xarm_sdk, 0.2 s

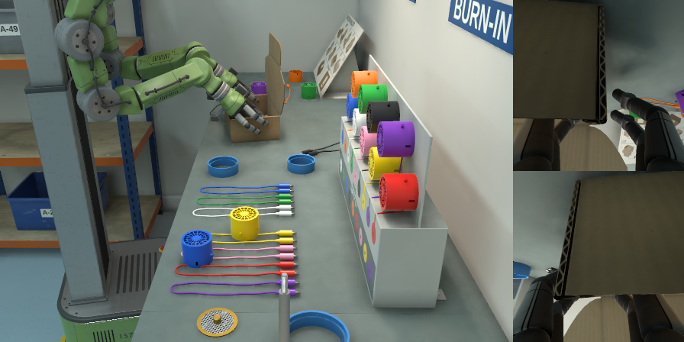R 493 -115 55, 72 -6 -69, 8 100 0, 14, tips 19 -21 145, 18 8 145, -18 9 145, -18 -20 145. L 504 121 56, 73 0 -69, 1 100 0, 39, tips 18 27 147, 18 -27 146, -18 -27 147, -18 27 146. Base. Camera 217 -1596 608, 16 89 -43, 98 -18 -2
right.set_servo_cartesian([492.9, -115.1, 54.8, -179.9, 46.7, 175.6])
right.set_gripper_position(92)
right.move_thumb(18.6, -21.3, 145.1)
right.move_index(18.4, 8.3, 145.2)
right.move_middle(-18.4, 8.9, 145.3)
right.move_ring(-18.4, -20.2, 145.3)
left.set_servo_cartesian([503.6, 120.7, 56.2, 179.7, 46.7, 179.4])
left.set_gripper_position(260)
left.move_thumb(17.8, 27.5, 146.7)
left.move_index(18.4, -27.0, 146.4)
left.move_middle(-18.4, -27.1, 146.5)
left.move_ring(-18.4, 27.1, 146.2)
base.move(0.0, 0.0, 0.0)

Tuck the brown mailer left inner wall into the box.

right.set_servo_cartesian([492.9, -114.7, 95.3, -180.1, 46.8, 175.6])
right.set_gripper_position(215)
right.move_thumb(18.6, -26.8, 145.6)
right.move_index(18.4, 23.6, 146.3)
right.move_middle(-18.4, 24.1, 145.8)
right.move_ring(-18.4, -25.6, 145.9)
left.set_servo_cartesian([503.8, 121.2, 96.4, 179.9, 47.1, 179.5])
left.set_gripper_position(303)
left.move_thumb(18.9, 32.5, 146.7)
left.move_index(18.4, -32.5, 146.4)
left.move_middle(-18.4, -32.1, 146.5)
left.move_ring(-18.4, 32.6, 146.2)
base.move(-0.1, -0.1, 0.0)
